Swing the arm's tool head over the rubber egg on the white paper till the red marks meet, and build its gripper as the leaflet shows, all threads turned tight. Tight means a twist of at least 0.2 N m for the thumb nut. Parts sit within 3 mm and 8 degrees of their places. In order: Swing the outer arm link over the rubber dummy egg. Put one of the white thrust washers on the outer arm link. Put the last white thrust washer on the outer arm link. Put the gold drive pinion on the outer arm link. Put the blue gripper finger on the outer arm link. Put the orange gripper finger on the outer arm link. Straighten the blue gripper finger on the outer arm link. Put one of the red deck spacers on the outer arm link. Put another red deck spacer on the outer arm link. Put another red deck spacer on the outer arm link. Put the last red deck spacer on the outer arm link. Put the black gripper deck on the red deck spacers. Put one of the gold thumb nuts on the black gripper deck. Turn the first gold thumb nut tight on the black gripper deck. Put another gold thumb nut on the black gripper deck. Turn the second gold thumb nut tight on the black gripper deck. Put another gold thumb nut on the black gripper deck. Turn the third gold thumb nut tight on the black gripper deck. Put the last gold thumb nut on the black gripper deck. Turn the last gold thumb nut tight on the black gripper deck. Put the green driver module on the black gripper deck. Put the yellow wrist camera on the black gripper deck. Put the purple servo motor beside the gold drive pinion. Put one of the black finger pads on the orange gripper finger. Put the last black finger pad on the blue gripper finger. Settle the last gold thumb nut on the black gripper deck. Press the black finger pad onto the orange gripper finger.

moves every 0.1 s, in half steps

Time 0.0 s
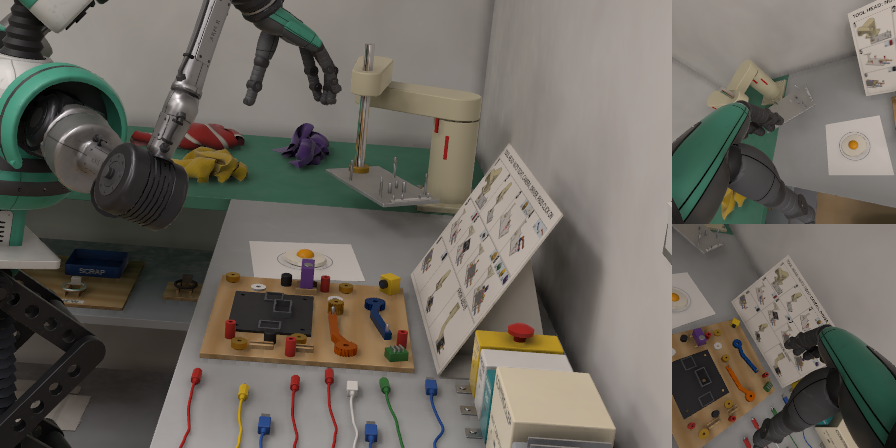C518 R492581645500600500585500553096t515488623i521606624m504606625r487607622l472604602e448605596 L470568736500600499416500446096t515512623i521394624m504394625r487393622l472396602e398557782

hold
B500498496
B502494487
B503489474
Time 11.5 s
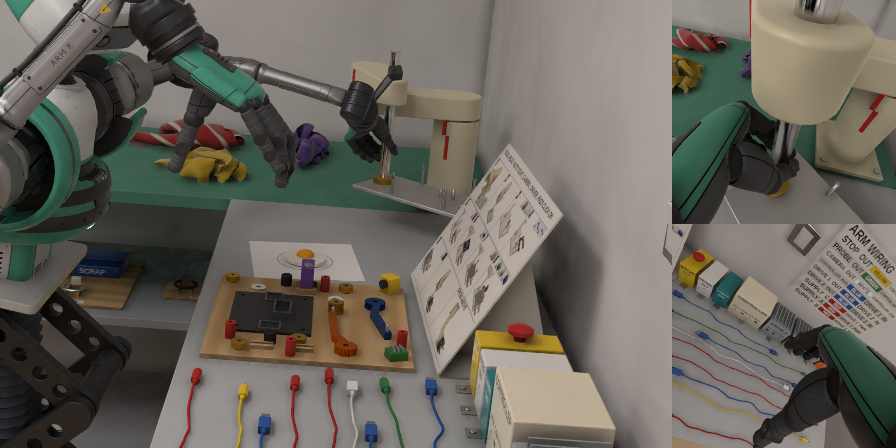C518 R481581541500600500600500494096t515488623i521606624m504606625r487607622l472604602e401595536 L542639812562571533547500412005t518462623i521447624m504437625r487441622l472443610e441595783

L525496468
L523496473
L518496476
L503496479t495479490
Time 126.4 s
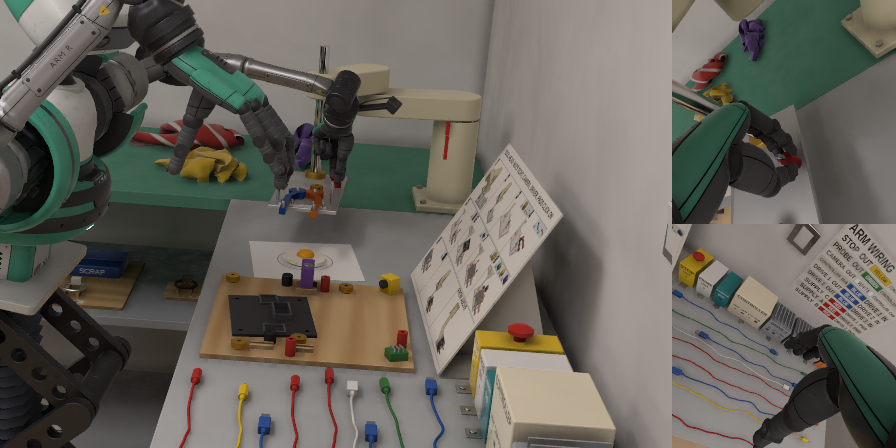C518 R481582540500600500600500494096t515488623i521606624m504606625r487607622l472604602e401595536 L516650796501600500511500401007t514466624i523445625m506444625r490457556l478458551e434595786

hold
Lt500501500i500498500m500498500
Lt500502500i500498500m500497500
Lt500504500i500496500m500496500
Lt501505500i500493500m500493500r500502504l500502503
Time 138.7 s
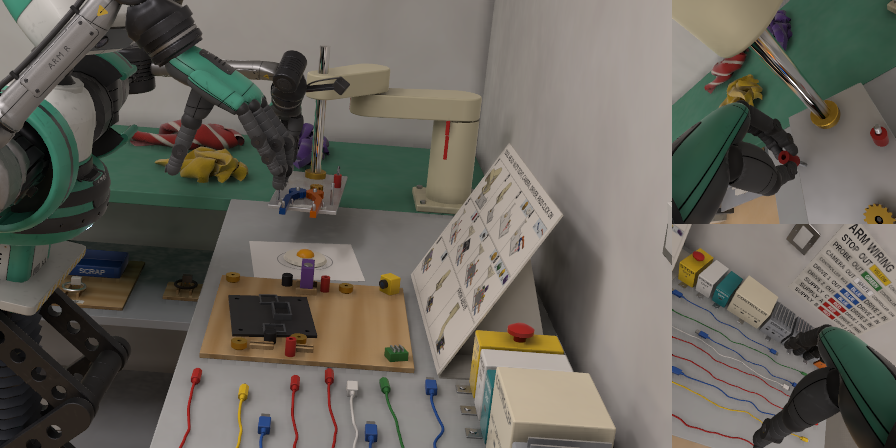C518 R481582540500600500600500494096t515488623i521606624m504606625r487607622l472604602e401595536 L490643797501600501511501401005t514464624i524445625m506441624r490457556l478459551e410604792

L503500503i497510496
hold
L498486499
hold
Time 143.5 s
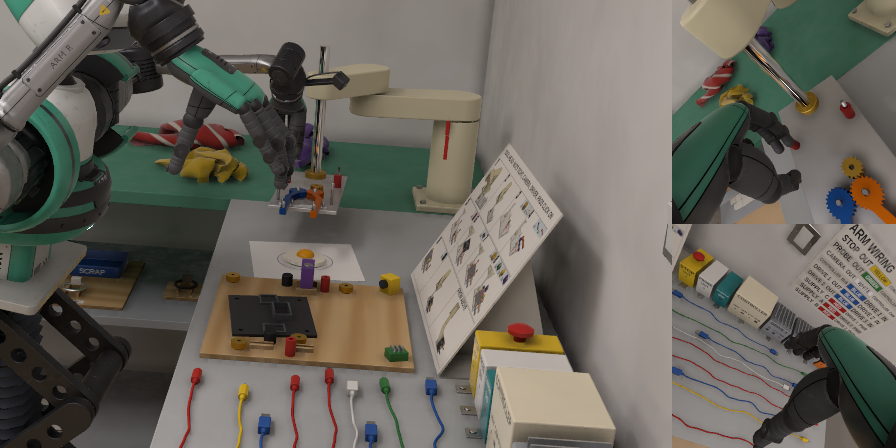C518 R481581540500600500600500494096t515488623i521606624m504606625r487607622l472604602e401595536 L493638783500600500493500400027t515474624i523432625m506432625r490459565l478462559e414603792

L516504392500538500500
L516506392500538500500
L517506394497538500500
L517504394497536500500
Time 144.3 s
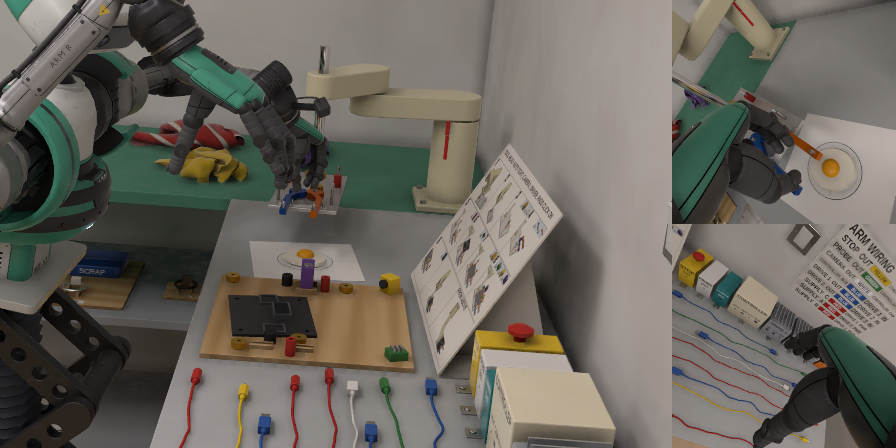C518 R481582540500600500600500494096t515488623i521606624m504606625r487607622l472604602e401595536 L500640738500600501442501419027t515474624i523432625m506432625r490460566l478461559e436602786

L510508396499538502500
L508508396500536500500
L508510396498536499500e559496461
L506512395498536499500e559494456
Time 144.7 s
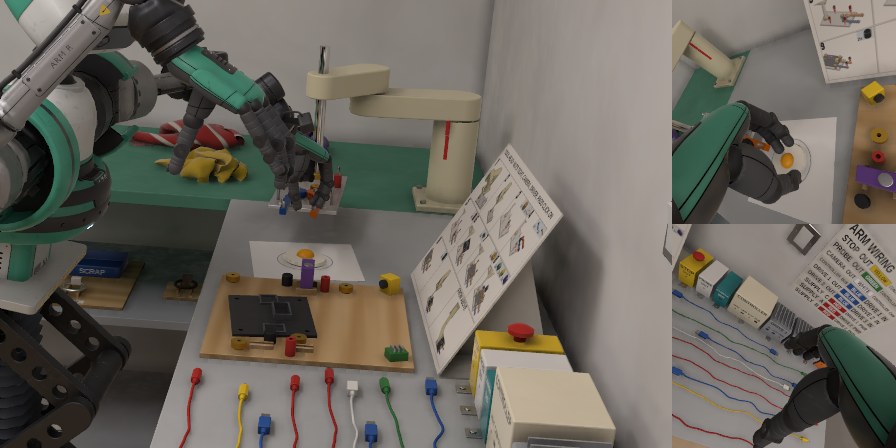C518 R481582540500600500600500494096t515488623i521606624m504606625r487607622l472604602e401595536 L502642715500600500422501438027t515474624i523432625m506432625r490460566l478461559e449602778

L503512395500536500500
L502512393499536502500
L499516394497536500500
L499516394498536499500
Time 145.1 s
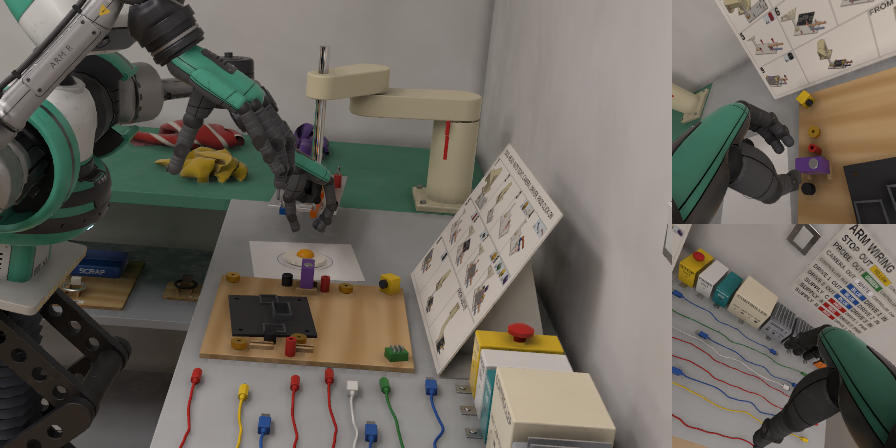C518 R481581540500600500600500494096t515488623i521606624m504606625r487607622l472604602e401595536 L503645692500600500408500460027t515474624i523432625m506432625r490460566l478461559e462602766

L496518394498536499500
L496518394499536502500
L493520394497538500500
L493520394498538499500
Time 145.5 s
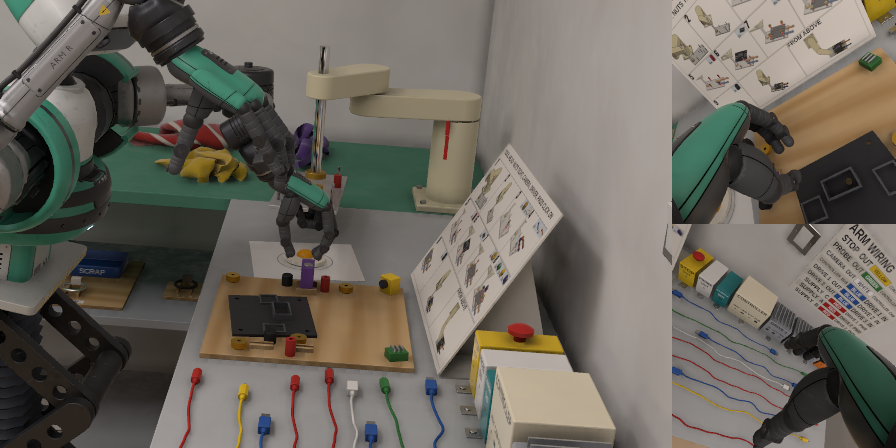C518 R481582540500600500600500494096t515488623i521606624m504606625r487607622l472604602e401595536 L502649670499600500401500486027t515474624i523432625m506432625r490460566l478461559e471603752

L492520396498536499500
L492520396498536499500
L492520396497536500500
L492520398497536500500
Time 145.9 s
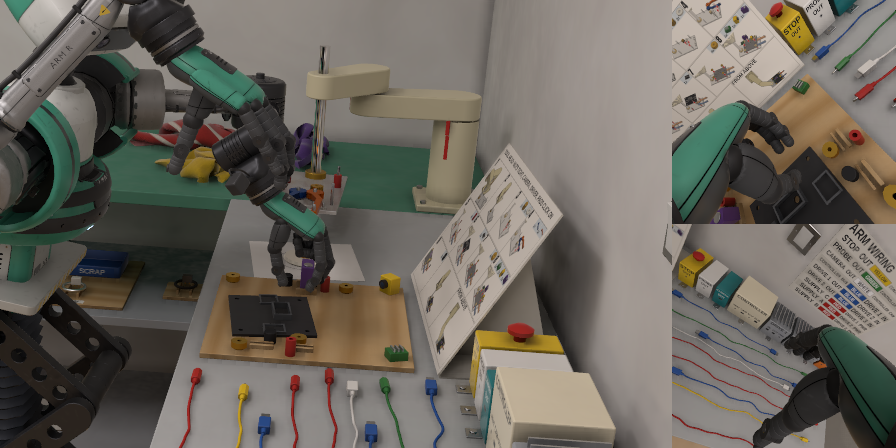C518 R481582540500600500600500494096t515488623i521606624m504606625r487607622l472604602e401595536 L501653647500600500401500513027t515474624i523432625m506432625r490460566l478461559e477605736

L494522408498534499500
L496524425498528499500
L498526453498516499500
L501524477
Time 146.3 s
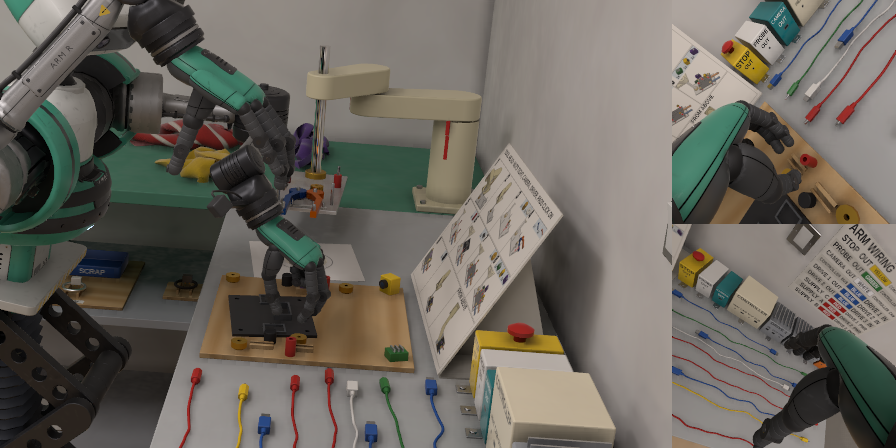C518 R481582540500600500600500494096t515488623i521606624m504606625r487607622l472604602e401595536 L499658631500600501405500532027t515474624i523432625m506432625r490460566l478461559e479607725

L501514493497502500500
hold
hold
hold
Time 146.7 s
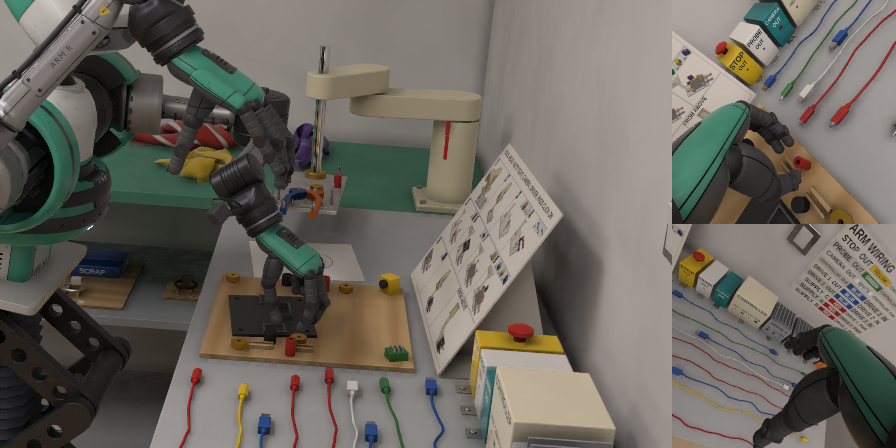C518 R481582540500600500600500494096t515488623i521606624m504606625r487607622l472604602e401595536 L500660630500600500406500533027t515474624i523432625m506432625r490460566l478461559e479608725

L503518503501500498500
L505534504503500500500
L503540503
L502536501
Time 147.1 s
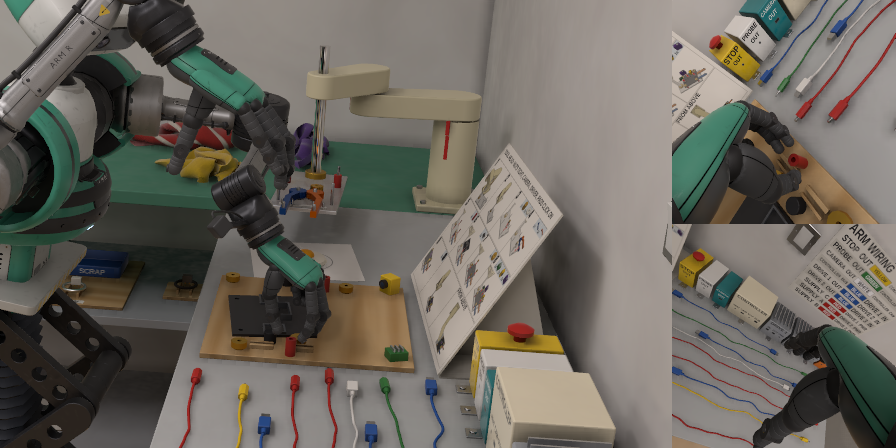C518 R481582540500600500600500494096t515488623i521606624m504606625r487607622l472604602e401595536 L500666630500600501406499533027t515474624i523432625m506432625r490460566l478461559e479610724

L500522500
hold
hold
Lt500498500i500503500m500503500
Lt500496500i500505500m500505500
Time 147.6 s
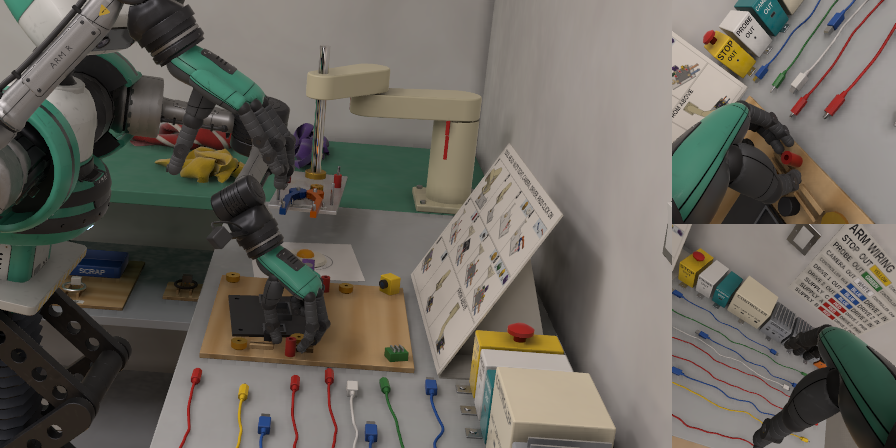C518 R481582540500600500600500494096t515488623i521606624m504606625r487607622l472604602e401595536 L500669630500600501406500533027t515474624i523432625m506433625r490460566l478461559e478612724

Lt500496500m500505500
Lt500496500i500505500m500505500
Lt500496500i500505500m500505500
Li500505500m500505500
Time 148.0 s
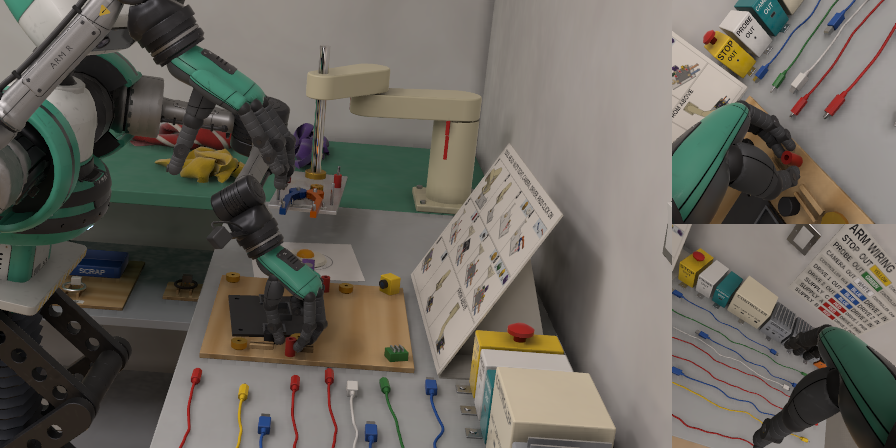C518 R481582540500600500600500494096t515488623i521606624m504606625r487607622l472604602e401595536 L500669630500600501406500533015t515469624i523439625m506439625r490460566l478461559e478612724

Lt500496500i500505500m500505500
Lt500496500i500505500m500505500
Lt500501500i500501500m500506500
Lt500495499i500503499m500502499
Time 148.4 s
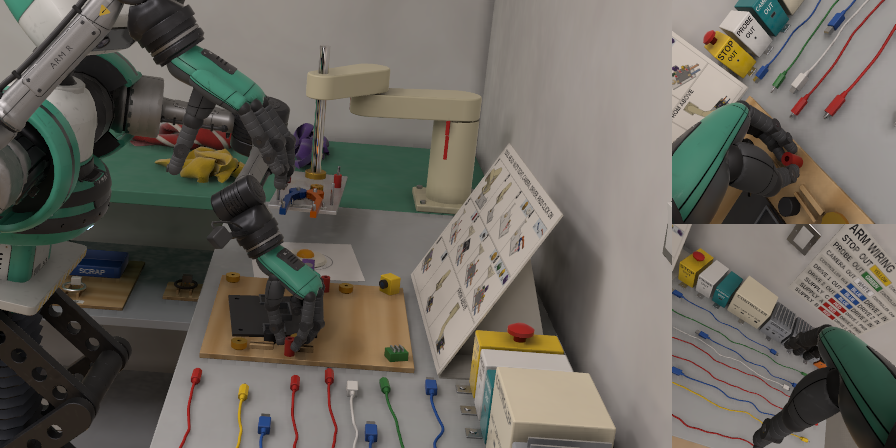C518 R481582540500600500600500494096t515488623i521606624m504606625r487607622l472604602e401595536 L500669630500600501406500533010t515468625i524442626m506444626r490460566l478461559e478612724

Lt501485495i499507497m499505496r500500498l501499498
Lt502477492i498510496m499507495r500500497
Lt501483494i498508497m500506496l501499497
L500494500t501484495i498509497m500508497r500500497
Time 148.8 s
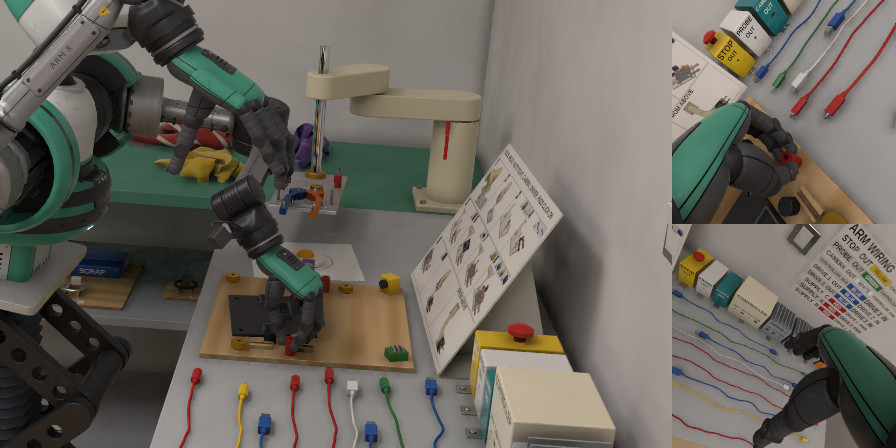C518 R481582540500600500600500494096t515488623i521606624m504606625r487607622l472604602e401595536 L500669630500600501406500533006t516465624i524443625m506445625r490460563l479461557e478612724

L499474504r500500497l500500498
L501454514500498500500t501484494i498510496l500500498
L503448539500486500500t501483494m499509496r500500497l500500498
L506452566500476500500i498510496l500499498
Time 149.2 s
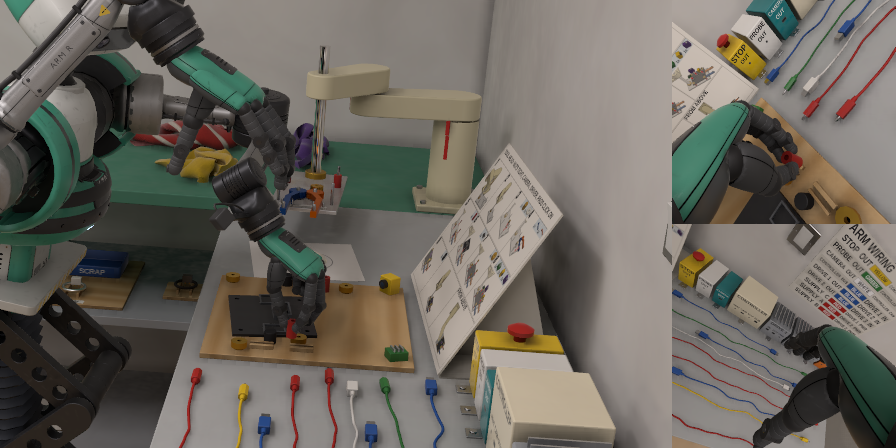C518 R481582540500600500600500494096t515488623i521606624m504606625r487607622l472604602e401595536 L500661634500600501404500529006t516465624i524443625m506445625r490460560l479460555e478608727

L508460589501470498500t501481493i498511496m500509495r500499497l500499498
L509466600500466500500t501479492i497512496m500510495l500499498
L511468604500464500500t501478491i497512495r500499498l500499498
L511470604502464501500
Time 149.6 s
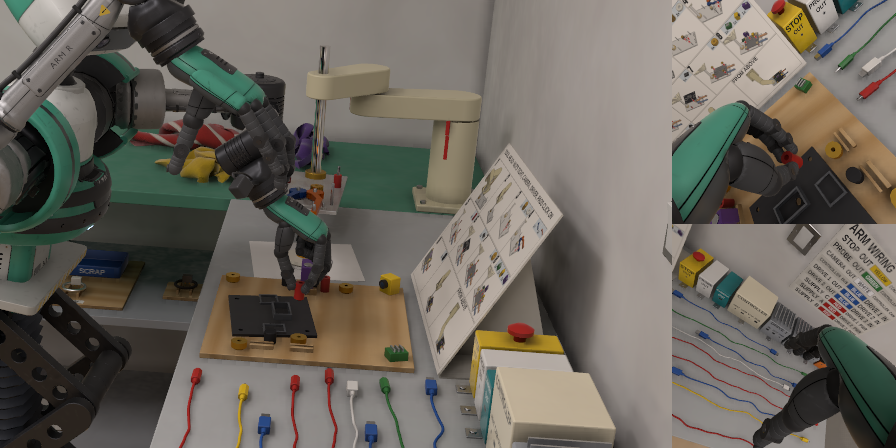C518 R481582540500600500600500494096t515488623i521606624m504606625r487607622l472604602e401595536 L502654654501600500400501506005t516465624i524444626m506445625r490459558l478459552e475604742

L510470606502464501500r499499499l500499499
L510470606503464500500
L510470606503464500500
L512472605502464501500r500499499
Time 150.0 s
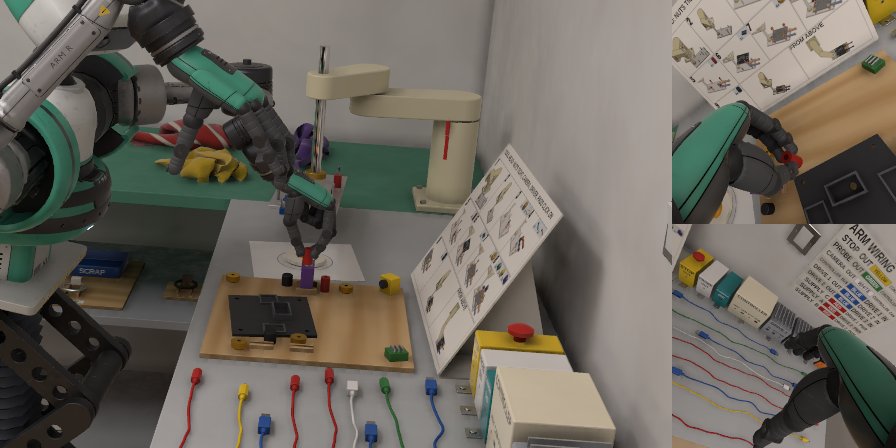C518 R481582540500600500600500494096t515488623i521606624m504606625r487607622l472604602e401595536 L504647676501600500402501480005t516464624i524444625m506445625r490458557l478458551e469602756

L511474607502464501500
L511474607502466501500
L510476606500466500500
L511478607501466498500
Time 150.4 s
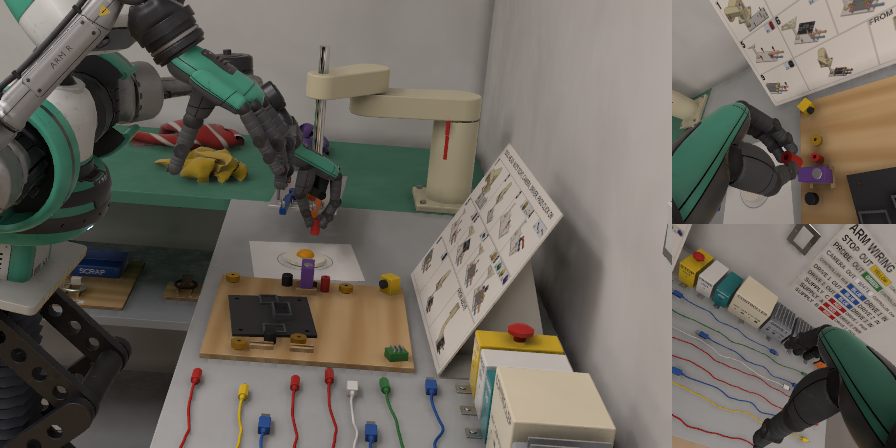C518 R481582540500600500600500494096t515488623i521606624m504606625r487607622l472604602e401595536 L506642698500600500410500456005t516464624i524444625m506445625r490458556l478458551e459600770

L510480608503466500500
L511482607502466501500
L510484606500466500500
L510484606500466500500
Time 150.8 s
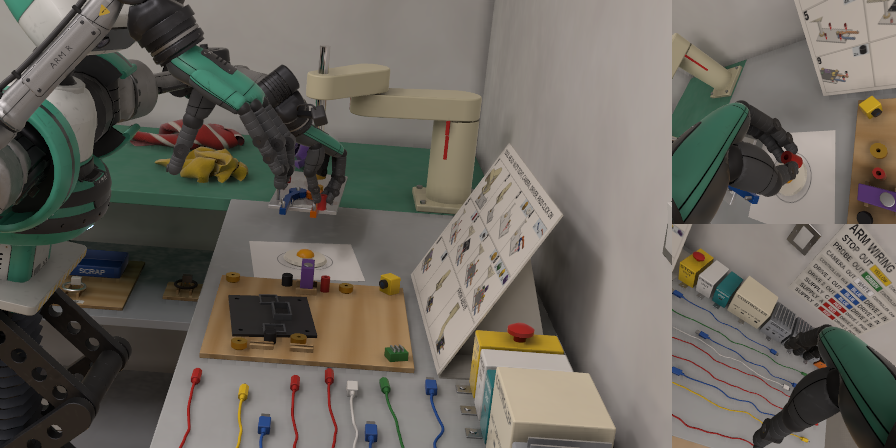C518 R481582540500600500600500494096t515488623i521606624m504606625r487607622l472604602e401595536 L508638721500600500424500436005t516464624i524444625m506445625r490458556l478458551e447600779

L511486607501466498500
L511486607503468500500
L510488608502468501500
L510488606500466500500
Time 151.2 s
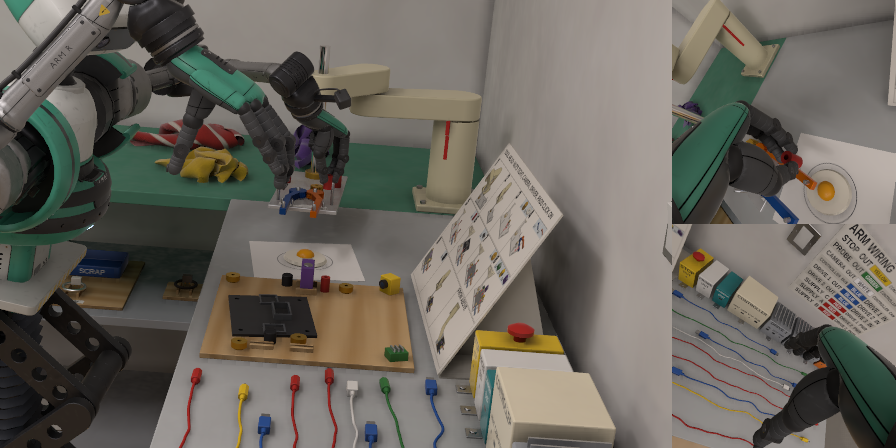C518 R481582540500600500600500494096t515488623i521606624m504606625r487607622l472604602e401595536 L510635744500600500441500419005t516464624i524444625m506445625r490458556l478458551e437601785

L509490600501468498500
L508494589501470498500
L506508561501480498500
L504518532
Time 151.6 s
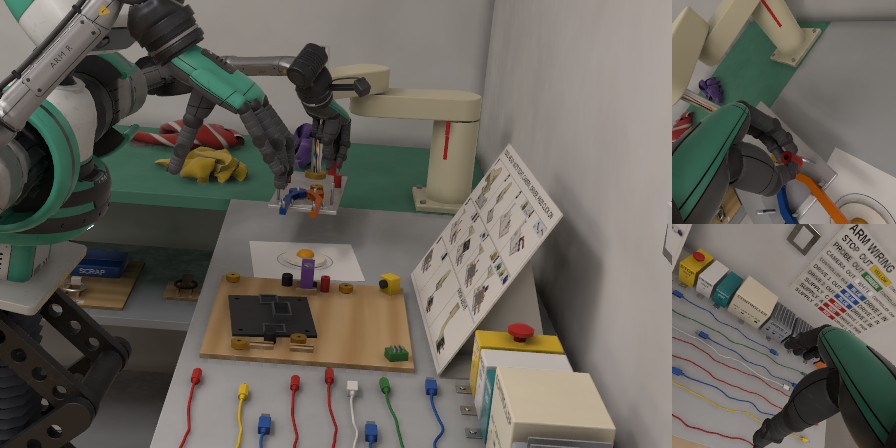C518 R481581540500600500600500494096t515488623i521606624m504606625r487607622l472604602e401595536 L512635762501600500459500409005t516464624i524444625m506445625r490458556l478458551e432602788

L501516511502498501500
L500506503
hold
hold
L501502498t500479492i497513495m500511494r500499500
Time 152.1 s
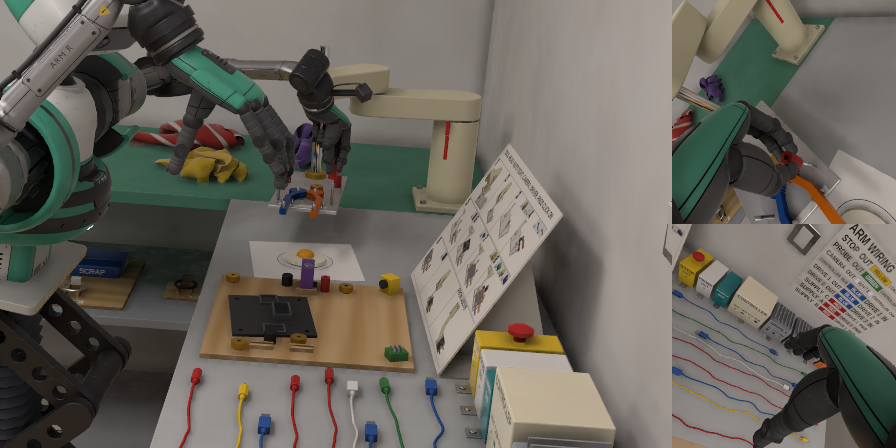C518 R481582540500600500600500494096t515488623i521606624m504606625r487607622l472604602e401595536 L512637764500600501460501408005t516464624i524444625m506445625r490458556l478458551e431602788

L505506497
L504506498
hold
L500500500
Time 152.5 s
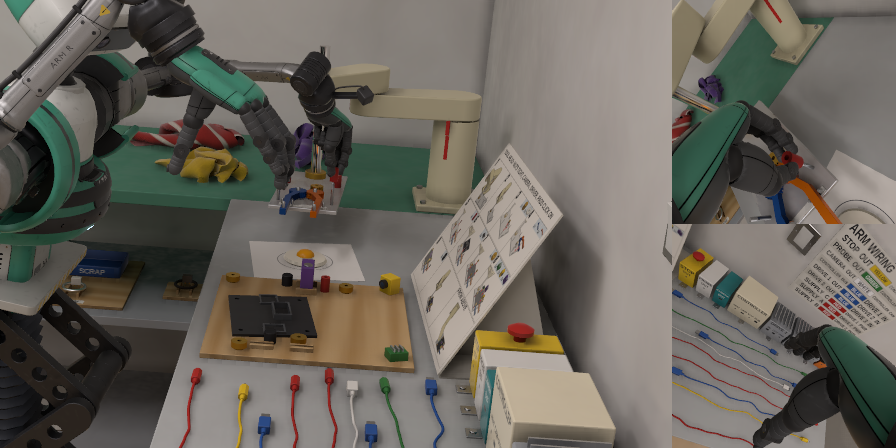C518 R481582540500600500600500494096t515488623i521606624m504606625r487607622l472604602e401595536 L513638764500600501460501408006t516465624i524444625m507445625r490457556l478458551e432602787

L500500500498500499500
hold
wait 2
L499500502502500501500
L497502503
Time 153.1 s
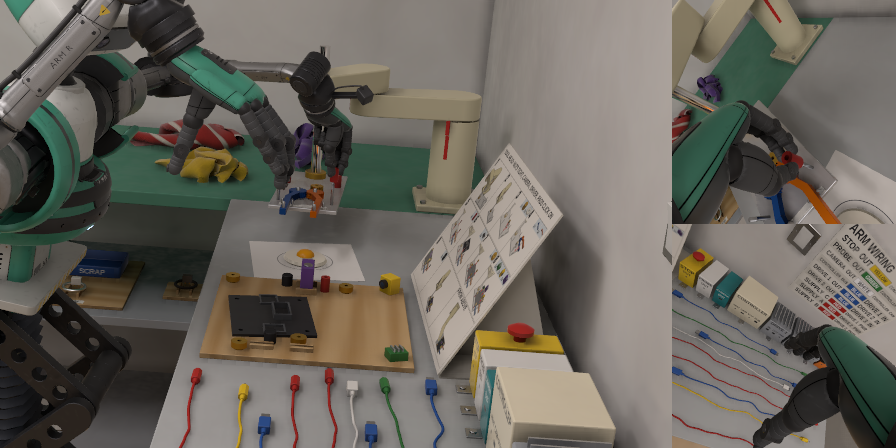C518 R481582540500600500600500494096t515488623i521606624m504606625r487607622l472604602e401595536 L513638764501600500460500408006t516465624i524444625m507445625r490457556l478458551e432602788

L499504504
L499504502500502500500
L499508502
L500510500
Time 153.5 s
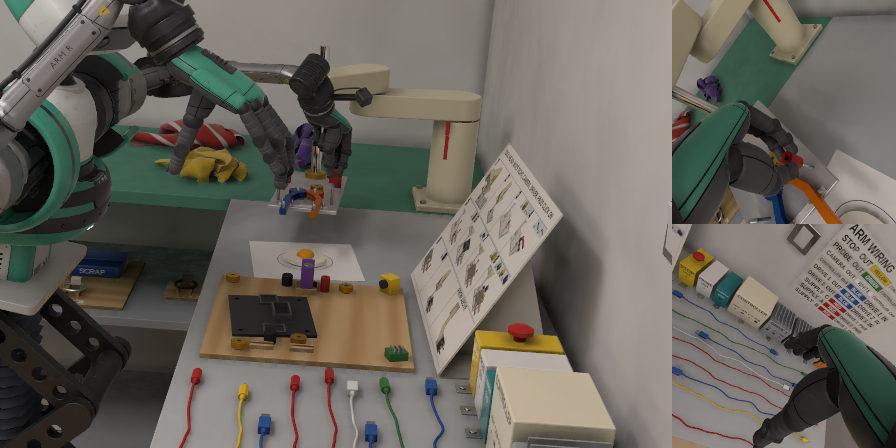C518 R481582540500600500600500494096t515488623i521606624m504606625r487607622l472604602e401595536 L513639764500600501459501409006t516465624i524444625m507445625r490457556l478458551e431603788

L500510500
L500510500
L500512500
L498512499
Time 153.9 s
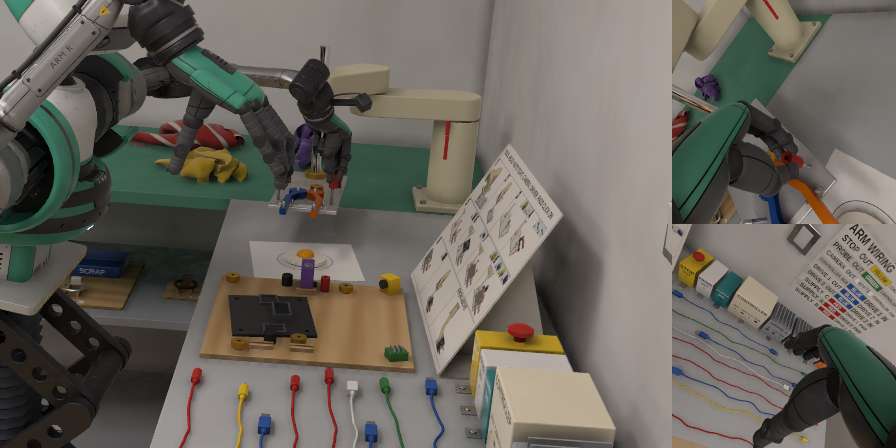C518 R481582540500600500600500494096t515488623i521606624m504606625r487607622l472604602e401595536 L513642764500600501459501409006t516465624i524444625m507445625r490457556l478458551e431603788

L498510499
L500510500
L500510500
L500510500
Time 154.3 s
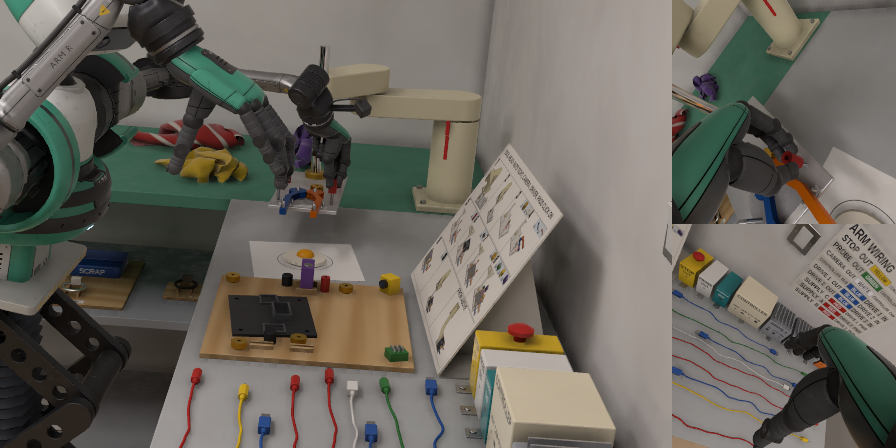C518 R481582540500600500600500494096t515488623i521606624m504606625r487607622l472604602e401595536 L513644764500600501459501409006t516465624i524444625m507445625r490457556l478458551e431604788

L500510500
L500510500
L499510502
L499512502
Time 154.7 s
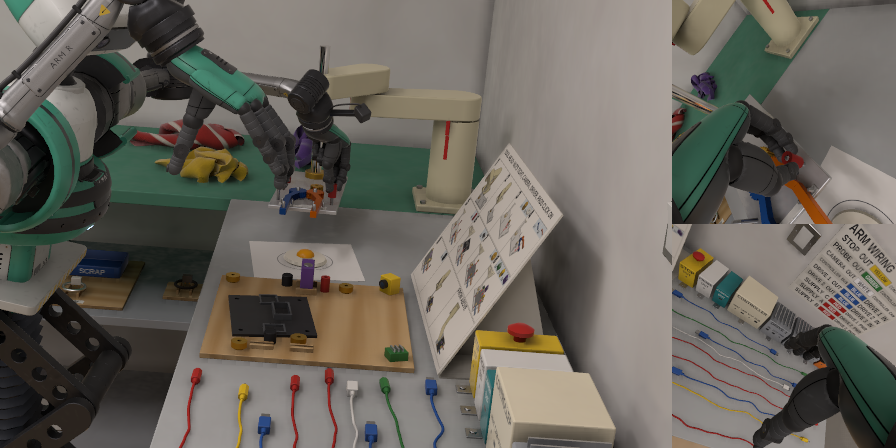C518 R481582540500600500600500494096t515488623i521606624m504606625r487607622l472604602e401595536 L513646764500600501459501409006t516465624i524444625m507445625r490457556l478458551e431604788

L499512502
L500512500
L500510500
L499510502
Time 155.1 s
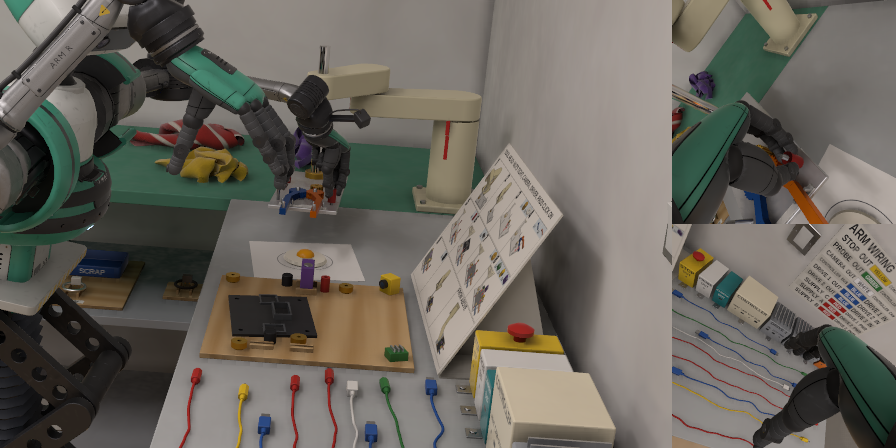C518 R481582540500600500600500494096t515488623i521606624m504606625r487607622l472604602e401595536 L513649764500600501459501409006t516465624i524444625m507445625r490457556l478458551e431604788

L499508502
L499506502t501477491i497512495m498510495
L500504500
L499504502
